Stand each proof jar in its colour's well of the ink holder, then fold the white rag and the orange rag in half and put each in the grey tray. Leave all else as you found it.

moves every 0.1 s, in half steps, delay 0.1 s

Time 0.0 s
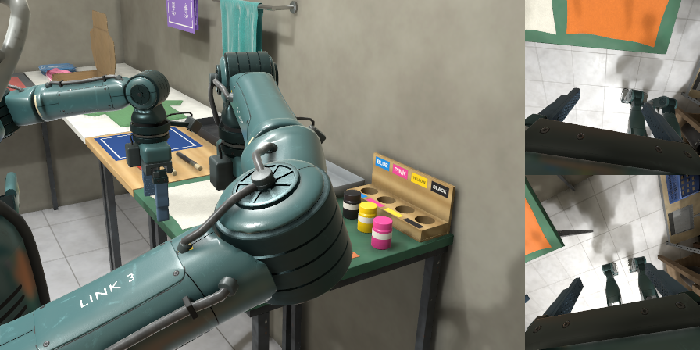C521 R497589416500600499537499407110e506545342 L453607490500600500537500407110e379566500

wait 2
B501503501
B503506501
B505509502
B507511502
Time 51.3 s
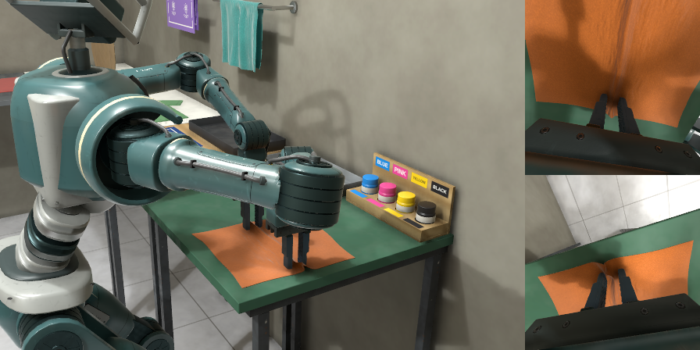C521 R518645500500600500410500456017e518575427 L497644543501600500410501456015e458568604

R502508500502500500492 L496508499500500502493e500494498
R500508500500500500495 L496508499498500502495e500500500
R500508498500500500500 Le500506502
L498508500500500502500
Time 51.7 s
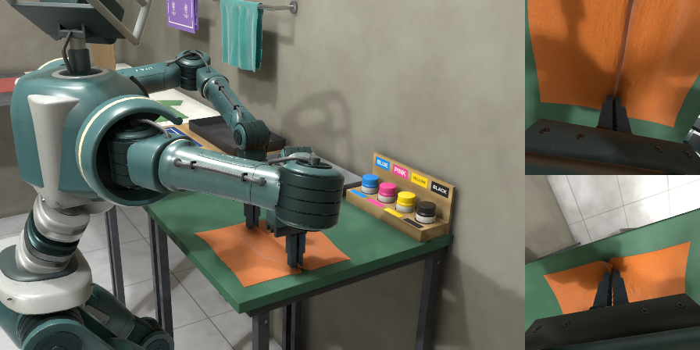C521 R518645501500600500410500455003e518575427 L497644543501600500410501456002e458567604

hold
R502506498 L498506500
R500496498 L498496502
R500482498 L498482502
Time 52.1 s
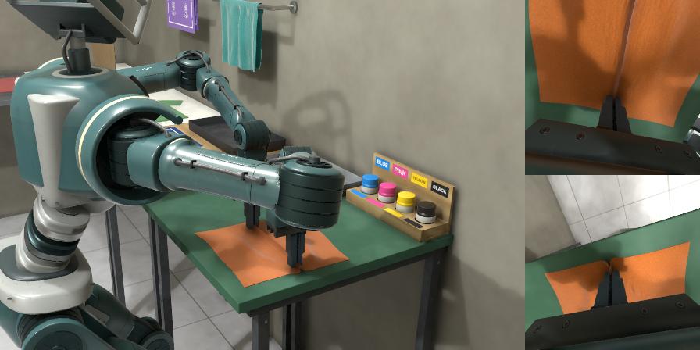C521 R518645501500600500411500455002e518575426 L497644543500600500410501456002e458567604

R500456498 L500456502
R500434500 L500434500
R500414500 L500416502
R500406500 L500404502
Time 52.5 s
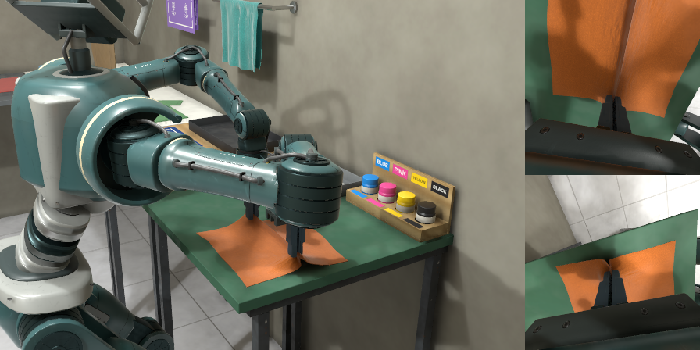C521 R518635501500600500410500456002e517571425 L497634543500600500410500456002e457561605

R499406506e499464504 L501404510e483448506
R500414518500500498500 L499414520502500498500
R501430540501498496500 L499432542503498496500
R500450563503498496500 L496450562503498494500
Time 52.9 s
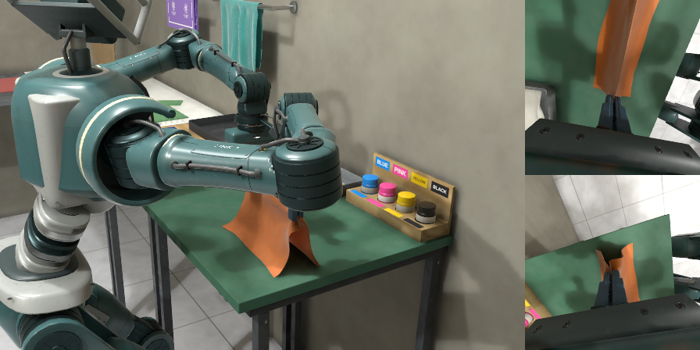C521 R518614505501600501411502455002e519564429 L496613547502600501411502455002e452551608

R499468585503498494500 L495468584505498495500
R499480599503498492500 L493480598505496493500e442490559
R500486609503496490500 L494486606505496493500e436492560
R500486611505496491500 L494488608505496493500e434498556
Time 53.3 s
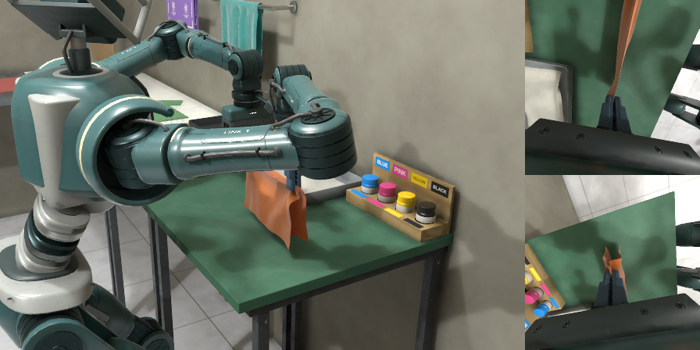C521 R517609522505600503412506454002e526558448 L495608564506600503412507454002e440549620

R500488609505498491500 L492488606505496493500e435506552
R502488609505498491500 L492488606507498493500e434504546
R501486613505496491500 L494486608507498491500
R502488609505496491500 L496488606505496491500
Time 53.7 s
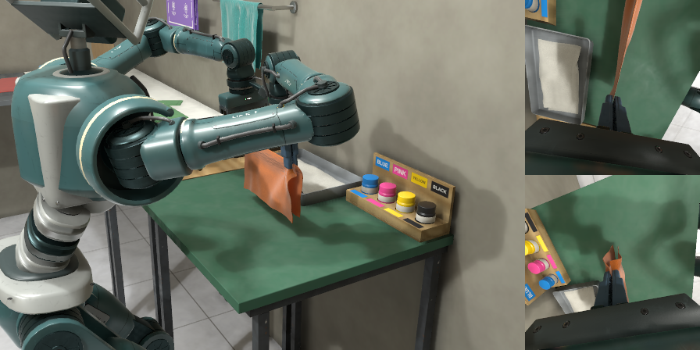C521 R517606548512599507414514452002e527555470 L493605590513599507413515452002e425550630

R506490606505498491500e486484595 L500488605505496491500
R515492605508498489500 L509490602507496491500
R534494597508498485500 L526494592510498487500
R551498589510498483500 L543498586510498485500
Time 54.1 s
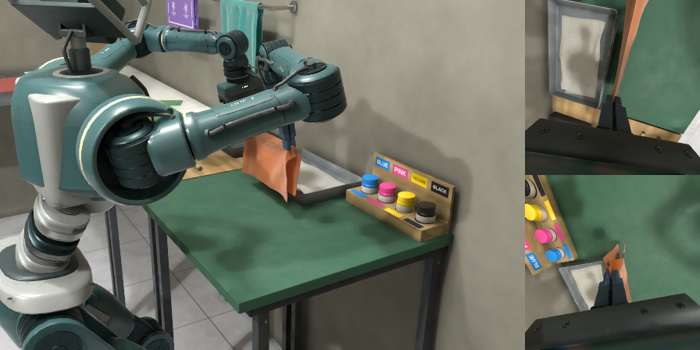C521 R519603569520597511416523451002e523552489 L495603611520597512416523451002e415553635

R566502583511500481500 L562500583511498481500e504506501
R576504579513500477500 L575502576513500479500e515504496
R585504576513500476500 L579502573513500477500
R585506574513500477500 L579504571513500477500
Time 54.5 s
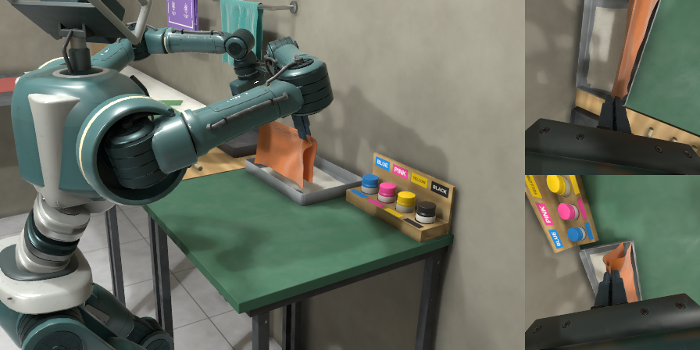C521 R531603585531593519420536453002e519554500 L507603626531593518420536453002e418555635

R583508571513500477500 L579504571513500477500
R580512567513500477500 L576508568513500477500
R573518558511500479500 L569516557511500479500e529518492
R561526544509500481500 L557524544510500483500e525516491
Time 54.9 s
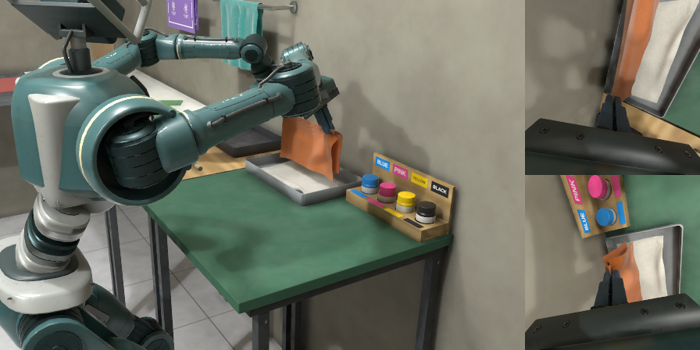C521 R547605600544586527426552457002e514559511 L523604641545585526426552457002e424559634

R545534528508500485500 L539534527508498487500
R524542513506502489500 L521538513506500489500
R502542498505502493500 L498540498503500492500
R485542488503500494500 L479538487503500496500
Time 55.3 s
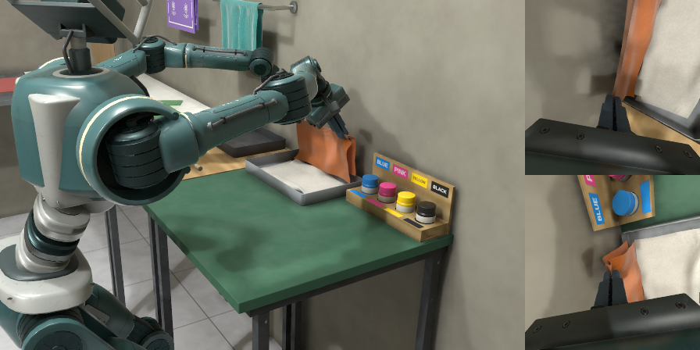C521 R554611605552580530431560460002e513564513 L530611646552580531431560460002e425564634

R473540478 L469538478
R465542475501500496500 L461538475500498498500
R459544474 L457544474501498496500
R457546474501500496500 L457546474503500496500
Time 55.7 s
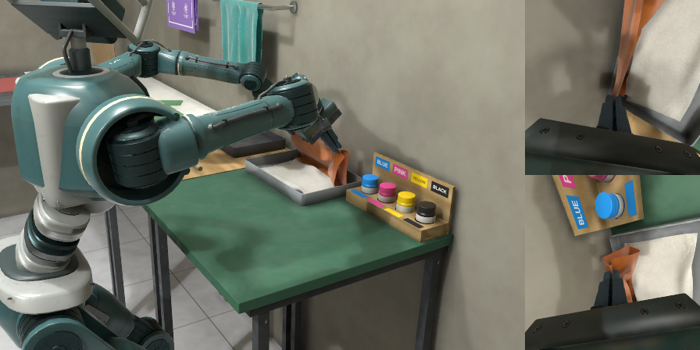C521 R546621600554578532433562460002e517565508 L521620641554578532433562460002e418567637

R459548474 L457546474503500496500e468510512
R459550476503502496500 L457546474503500496500
R457550476503502496500 L455548474
R459546476503500496500 L457548476501500496500
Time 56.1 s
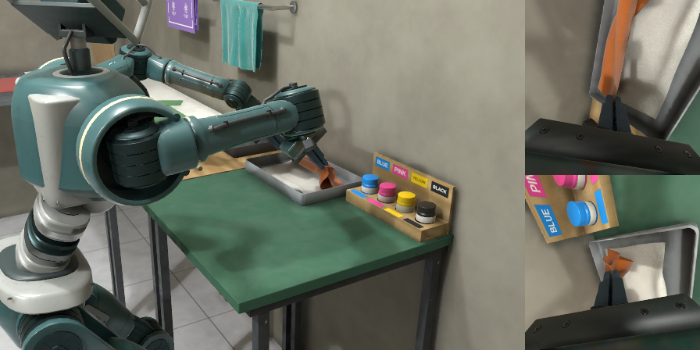C521 R538630596556576533434565462002e519568505 L514629636556576533434565461002e412570639

R463542477 L462542479503500496500
R468538480501500496500 L468536480503500496500
R477526487 L477526487
R485516494 L485518494
